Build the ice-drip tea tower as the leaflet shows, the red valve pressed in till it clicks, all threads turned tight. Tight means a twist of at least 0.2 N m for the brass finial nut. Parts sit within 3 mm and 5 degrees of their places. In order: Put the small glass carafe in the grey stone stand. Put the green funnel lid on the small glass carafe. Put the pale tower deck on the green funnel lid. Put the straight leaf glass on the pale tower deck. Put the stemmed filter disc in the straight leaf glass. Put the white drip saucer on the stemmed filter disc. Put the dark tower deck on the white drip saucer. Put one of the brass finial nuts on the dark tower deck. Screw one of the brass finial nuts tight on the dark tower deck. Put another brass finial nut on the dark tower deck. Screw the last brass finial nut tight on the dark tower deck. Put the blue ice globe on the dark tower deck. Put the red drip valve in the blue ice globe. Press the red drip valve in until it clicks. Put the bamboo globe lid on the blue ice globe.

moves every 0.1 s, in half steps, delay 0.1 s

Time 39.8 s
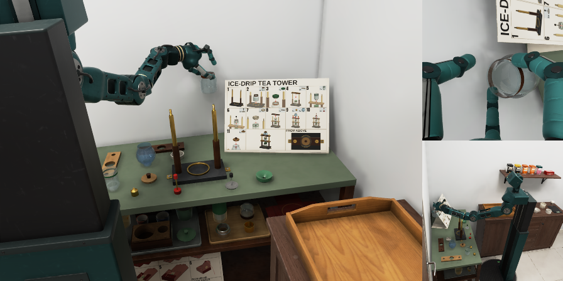C528 R490603601560566546448575460058t500465653i533519653m467519653e431584504

R500464500e500464500
R499464498e499466498
R499462498i478488492m522488492e499464498
R500462500e500462500
R500464500i478487492m522487492e500464500
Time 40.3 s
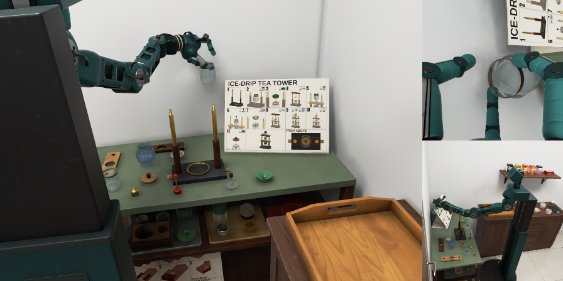C528 R490592601560566546448575460058t500465653i533519653m467519653e431574504

R500464500i477487492e500466500
R497464499m523487492e499466498
R497462499m523487491e499462498
R500458500i476486491m524486491e502458499
R500458500e502460499
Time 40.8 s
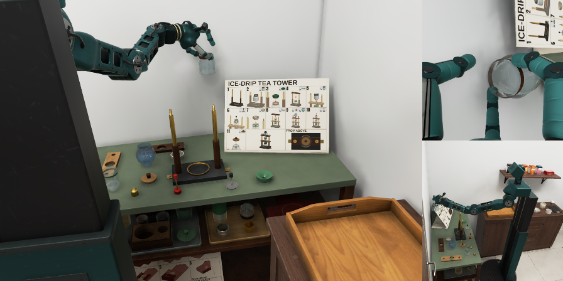C528 R490581601560566546448575460058t500465653i533519653m467519653e431564504

R500462500e502464499
R500466500m525486491e499466498
R500464500i475486491e502466499
R499466498i475486490m525485490e501466497
R499462498i475485490e499462498
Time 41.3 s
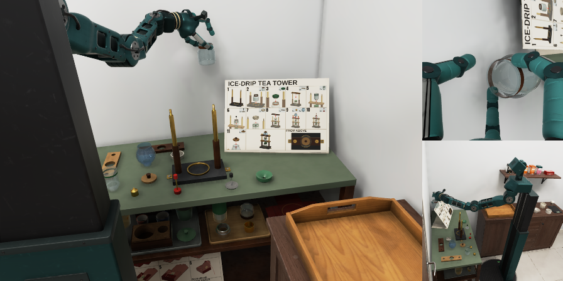C528 R490573601560566546448575460057t500465653i533519653m467519653e431554504

R500460500i474485490m526485490e500460500
R500462500e500462500
R500470500m527485489e499464498
R500476500i473485489e499466498
R497482499e499478498
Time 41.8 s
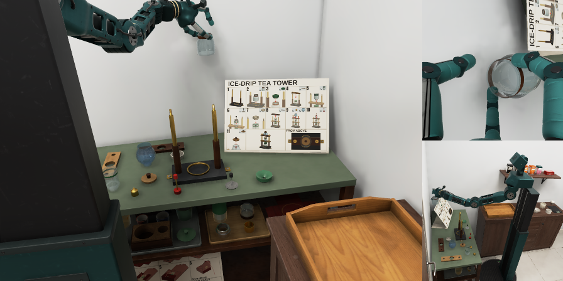C528 R490564601560566546448575460057t500465653i533519653m467519653e431544504

R497490499i473484489m527484489e499490498
Re500496500
Ri472484489m528484488
R500496500i472484488
Rm529483488
Ri471484488
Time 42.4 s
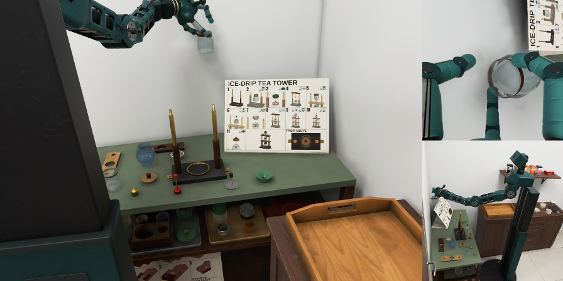C528 R490563601560566546448575460057t500465653i532519653m467519653e431543503

Rm529483487
R496502495
R486514477i471483487m530483487
R472530457i470483487
R460540440
R452548430m530482486
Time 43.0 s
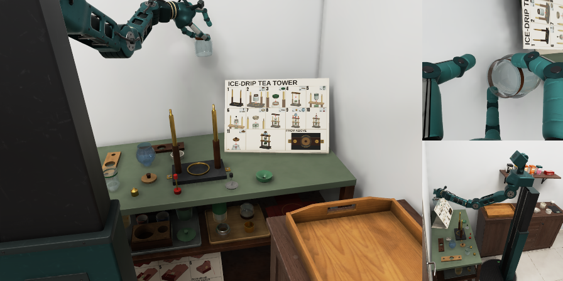C528 R486568595559566546448575460057t500465653i532519653m467519653e427556496

R449552427
R447552427i469482486m531482486
R447554427
R448554429
R446554430m532482485
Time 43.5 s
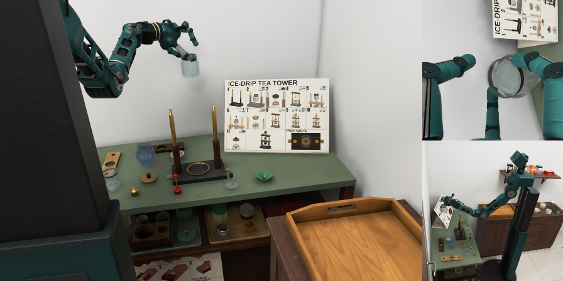C528 R471582575559566546448575460057t500465653i532519653m468519653e419576476

R444552431500502500500
R444554431i468482485
R446556430m532481485
R448556431i468481485
R450554431m533481484
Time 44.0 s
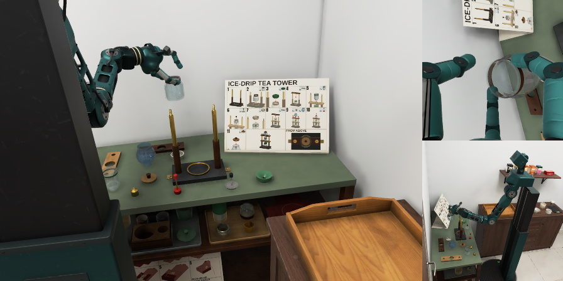C528 R456597556560566546448576460057t500465653i532519653m468519653e412586456

R453556427498502501500
R457556424i467481484
R460556423500502500500m534481484
R468558420m534480483
R475558417i466481484
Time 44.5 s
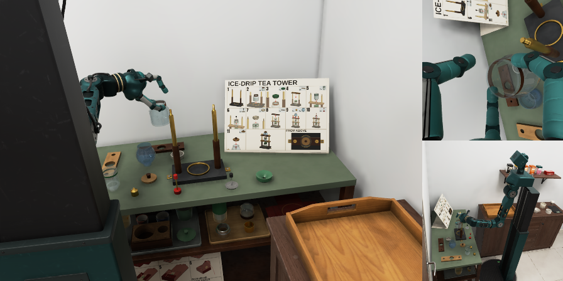C528 R444612536560565546448576461057t500465653i532519653m468519653e412590435

R479558416
R484560419
R490564423
R495568430i466480483
R497566444
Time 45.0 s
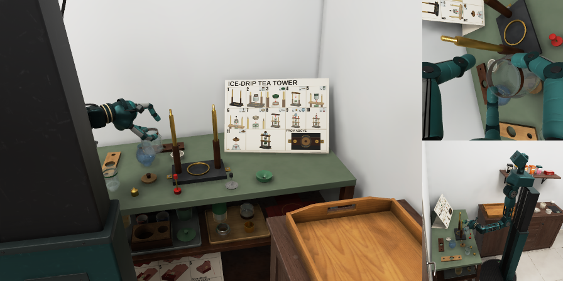C528 R440629514560565546448576461057t500465653i532519653m468519653e416589418

R499556466
R501542485498502501500
R501522496
hold
hold
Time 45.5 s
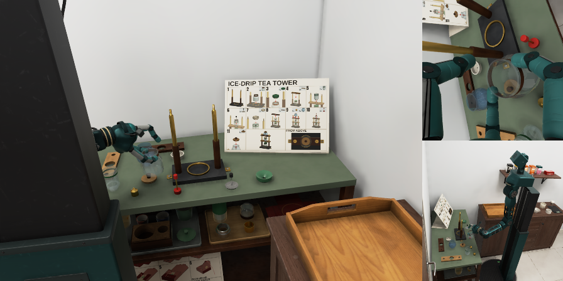C528 R440640507561566545447576461057t500465653i532519653m468519653e417589418

hold
hold
R498526501
R498554501
R498570501
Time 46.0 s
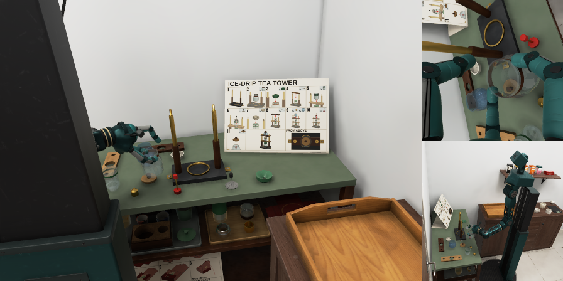C528 R440646507561566545447575461057t500465653i532519653m468519653e416590420

R498574501499500503500
R498566501
R500550500
R500532500498500501500
R500518500
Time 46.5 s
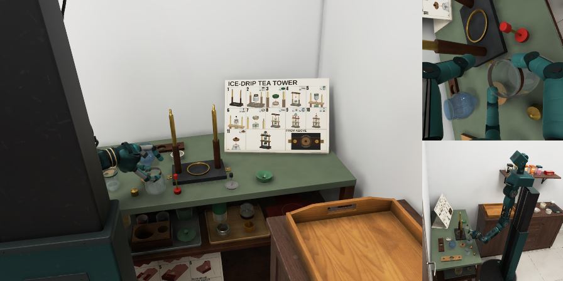C528 R439661507560566545447575461057t500465653i532519653m468519653e412590431

R500508500
hold
hold
R499500498t500497500i468482484m532482484
Rt500491500i473484486m527484486
Rt500489500i476486488m523486488
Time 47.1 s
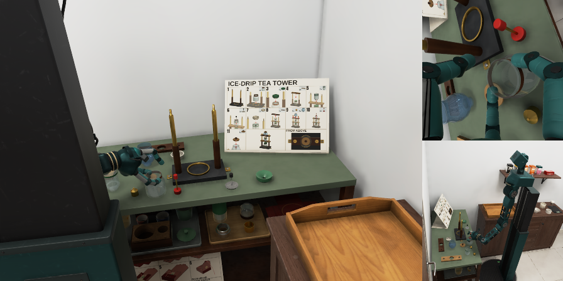C528 R439663507560567544446575460058t500463653i532519653m468519653e412590432

R500500500i478487489m522487489
Ri479488490m521488490
Ri481489491m519489491
R500500500i482490492m518490492
Ri483490493m517490493
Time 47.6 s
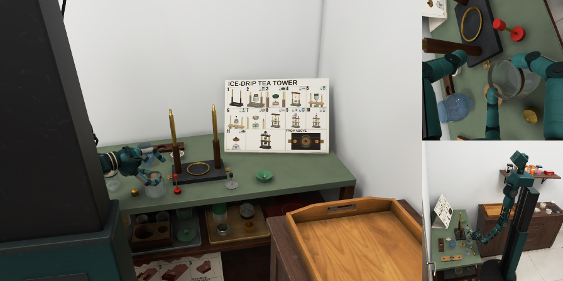C528 R439663507560567544447574460065t500454653i533519650m467519650e412590432

Ri485491495m515491495
Ri486492495m514492496
Ri487493496m512493496
Ri488493497m511494497
Ri490494498m510494498
Ri491495498m509495498
Ri492496499m507496499
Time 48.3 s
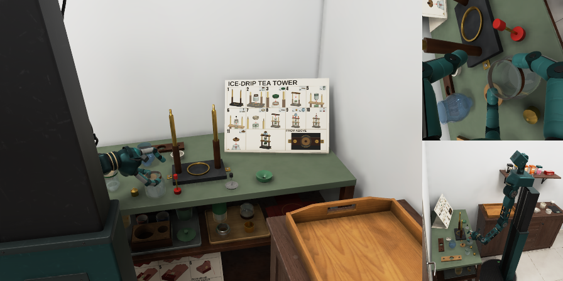C528 R439663507560567544447574460066t500454653i533519651m467519651e412590432

Ri494496499m506497499
Ri495497499m505497500
Ri496498499m503498500
Ri498499500m502499500
Ri499499500m501499500
Ri500500501m499500500
Ri501501500m499501500
Ri502501501m497501501
Ri503502500m497502501
Ri504502501m496502501
Ri504502500m496502500
Ri503502500
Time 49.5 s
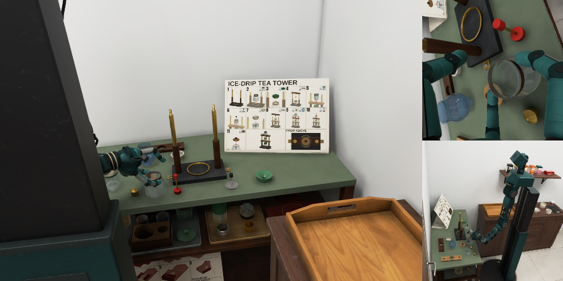C528 R439663507560567544446574460075t500454653i539522653m461523653e412590432

hold
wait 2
R500496500
R500478500
R500458500
R500438500
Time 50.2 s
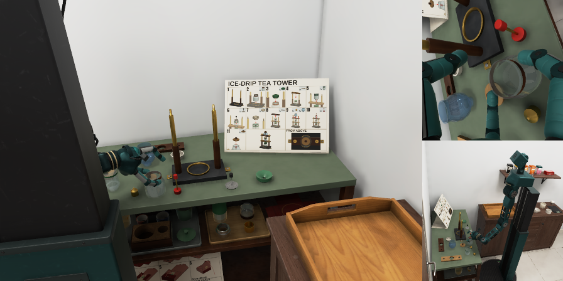C528 R439659507560567544446574460077t500454653i540523652m460523653e413590428

R500428500
R500432500
R500446500
R500470500
hold
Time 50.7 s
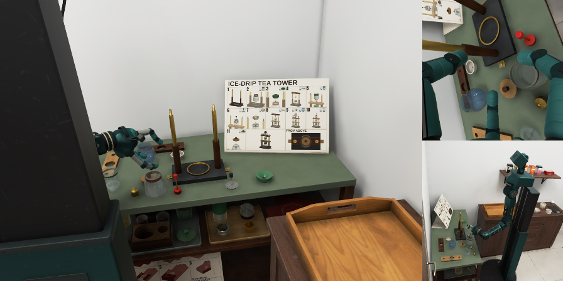C528 R439643507560567544446574460077t500454653i540523652m460523653e417589419

hold
hold
R500504500505506513500t500497500i502501500m498501500
R499508498507514525500t500492500i507504500m493504500
R499512498509522537500t500492500i507504500m493504500
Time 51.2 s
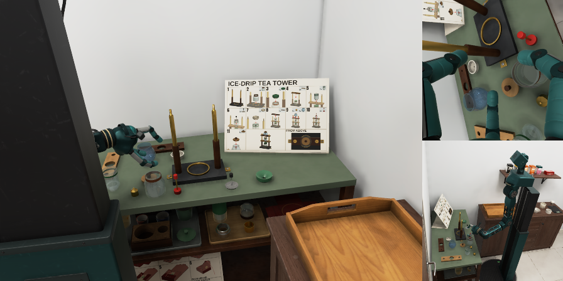C528 R439643507557570544440571463079t500452653i541524652m459524652e416589419

R497512499511526543500
R497510499511532543500
R499510498511534543500
R499510498510536541500
R499510498509538539500
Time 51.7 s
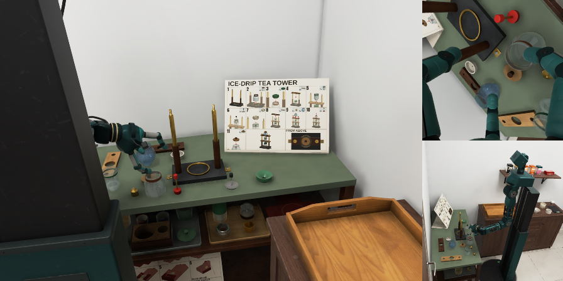C528 R438647506537584539411544491093t500445653i547527652m453527652e414590421

R497510499507540538500
R499512498505540539500
R499512498504540537500
R497514499502538531500
R497516499500528523500
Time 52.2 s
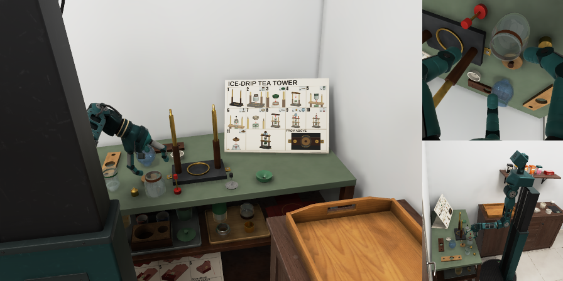C528 R437651506518593533405507532093t500445653i547527652m453527652e413590427

R500516500500518517500
R500510500
R500504500
R500500500500500500500
hold
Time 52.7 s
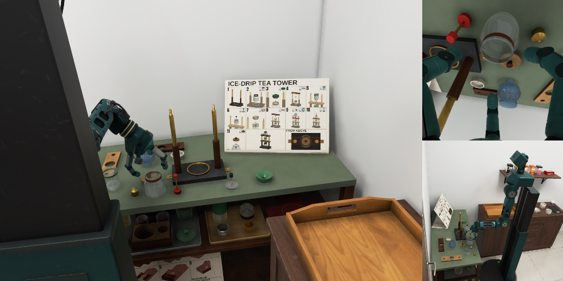C528 R437653506514594532408500539093t500445653i547527652m453527652e413590429

R500504500t500503500i498499500m502499500
R500522500t500504500i495497500m505497500
R500542500t500502500i498499500m502499500
R499560498t500505500i494496500m506496500
R499570498t500499500i501501500m499501500
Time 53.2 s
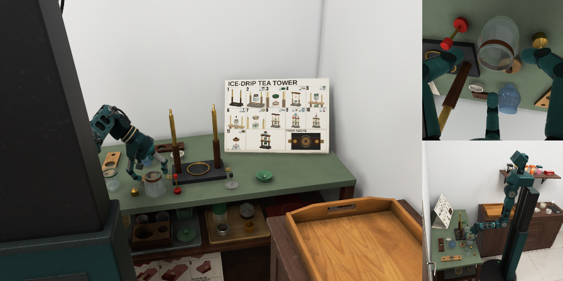C528 R437662505514594532408500539086t500449653i544525652m456525653e413590431

R500564500t500499500
R500552500
R499540498
R500526500
R500514500498500501500
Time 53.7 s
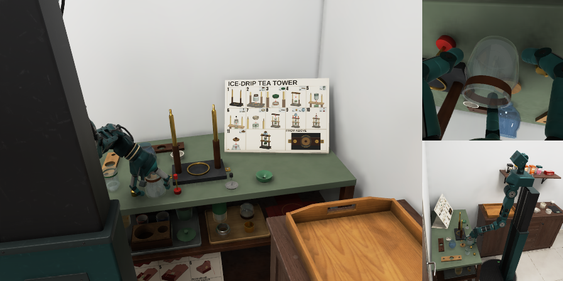C528 R437675505514594532408500539088t500448653i545526652m455526652e413590436

hold
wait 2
Rt500505500i496497500m504498500
hold
Rt500505500m504498500
Rt500505500i496498500m504497500
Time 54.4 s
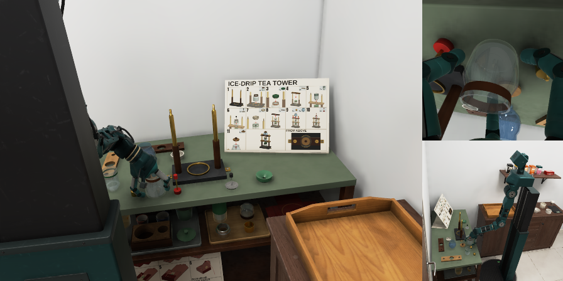C528 R437676505513594531408500539081t500452653i542524652m458524653e413590436

Rt500505500i496498500m504497500
Rt500505500i496498500m504497500
Rt500502500i496497500m504497500
Rt500500499i499500500m504497500
Rt500504499i496497499m504498499
Rt500511498i488493497m511493497
Rt500517496i480489494m518489494
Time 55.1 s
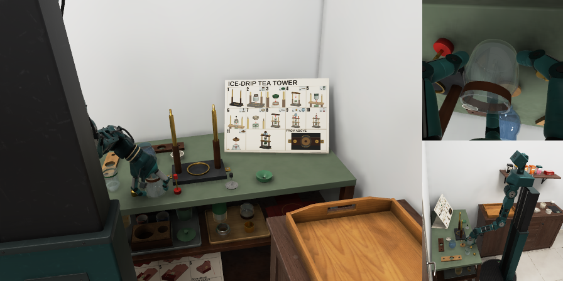C528 R437676505513594531408500539070t500457652i538522652m463521652e413590436

Rt500518496i480488494m520489494
Rt500517496
hold
hold
R500482500
R503458501
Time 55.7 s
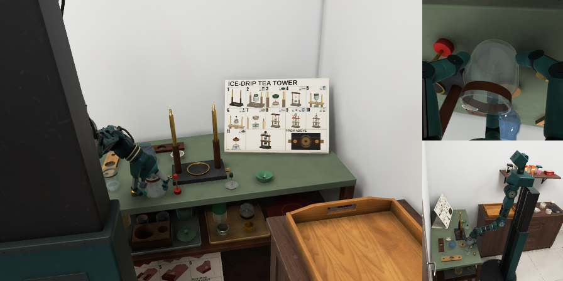C528 R437675505513594531408500539068t500458652i537521652m464521652e413590436

R509432501
R517414500
R542414504
R568432508
R591462513500490500500
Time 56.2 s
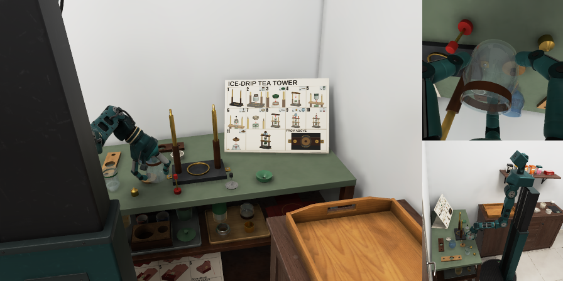C528 R444656506513594531408500539068t500458652i537521652m464521652e413590431

R605488514500480500500
R605498523501474497500
R594498537501472497500
R569502563499476498500
R543510587499484498500
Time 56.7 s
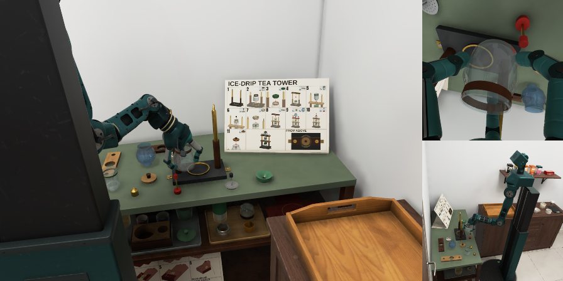C528 R469653513506594533402500520068t500458652i537521652m464521652e420589442

R522524588501492497500i481488495m518489495
R511536573i481487495m518489495
R503542544i481487495m518489495
R499538522i481487494m518489495
R498524505i481487494m518489495
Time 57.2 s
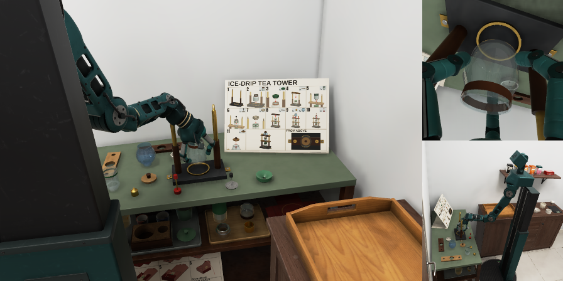C528 R475661531505594533401500514068t500458652i537521652m464521652e427583459

Ri481487494m518489495
Ri481487494m518489495
Ri481487494m518489495
R500502500i481487494m518489495
R498516501496500501500i481487494m518489495
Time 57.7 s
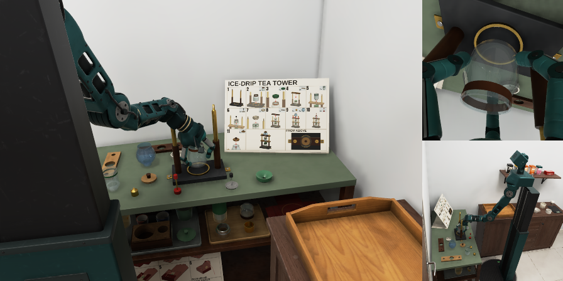C528 R474663532505594533401501514068t500458652i537521652m464521652e428583460

R499530503i481487494m518489495
R501530504496500499500i481487494m518488495
R501524502i481487494m518488495
R500516500i481487494m518488495
R499514498i482487494m518488495
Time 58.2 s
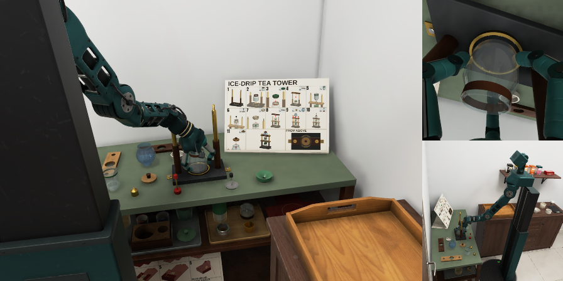C528 R474670532505595531401501514068t500458652i537521652m464521652e430579467

Ri482487494m518488495
Ri482487494m518488495
Ri482487494m518488495
Ri482486494m518488495
R500502500t500513497i486490496m514491496
Rt500504499i495496499m505497499
Rt500499500i501500500m499500500
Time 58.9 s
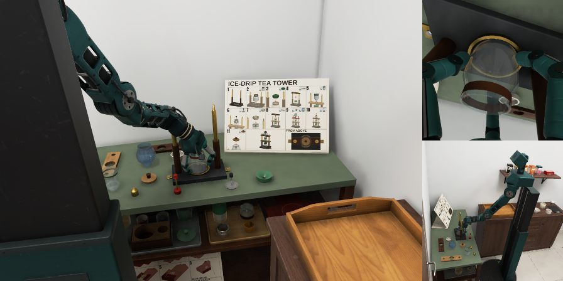C528 R474671532505595531401501514069t500457652i537521652m464521652e431578468

Rt500499500i501501500
Rt500498500i502501500m499501500
Rt500498500i502501500m498501500
Rt500496500i503502500m497502500
Rt500497500
Ri504502500
hold
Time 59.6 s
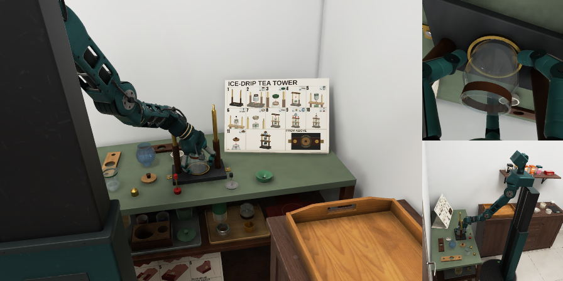C528 R474671532505595531401501514078t500452652i541524652m460523652e431578468

hold
Ri500500501
R500496500i499500500
R500478500
R500458500
R500440500
